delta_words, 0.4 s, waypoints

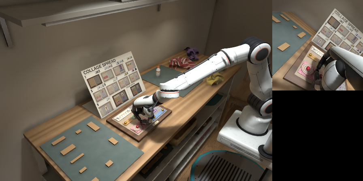R 51 742 832, 1 100 1, -74 0 67, 3, tips 25 49 155, 25 83 157, 9 64 89, -15 61 79, -31 59 72. Base. Camera 790, 1 54 84, 100 -3 0

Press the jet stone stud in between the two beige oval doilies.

R left 2 down 1 near 3 tipaway 0 close 3t498504498i502494497m500500500r501500500l501500500 B500500500
